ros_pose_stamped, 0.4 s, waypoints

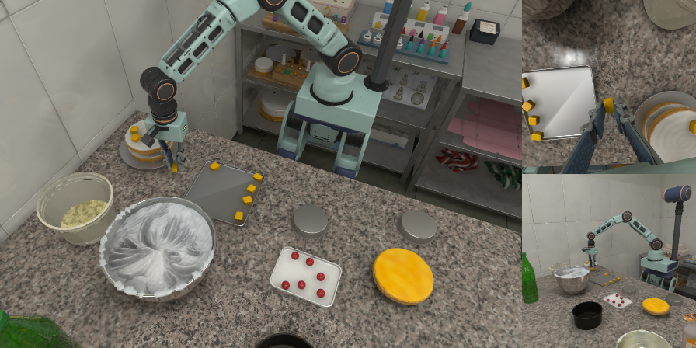R 502 -344 969, 0 0 -100, 21 -98 0, 19. Base. Camera 1096 137 1784, -61 -22 -76, -37 93 3
pose: {position: {x: 0.5020, y: -0.3442, z: 0.9687}, orientation: {x: -0.994, y: -0.107, z: 0.002, w: 0.000}}
gripper: {position: 0.0187}
base: {forward: 0.0000, left: 0.0000, turn_left: 0.000}

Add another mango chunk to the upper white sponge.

pose: {position: {x: 0.4579, y: -0.4344, z: 0.9923}, orientation: {x: -0.998, y: -0.056, z: 0.002, w: 0.001}}
gripper: {position: 0.0176}
base: {forward: 0.0000, left: 0.0001, turn_left: 0.000}
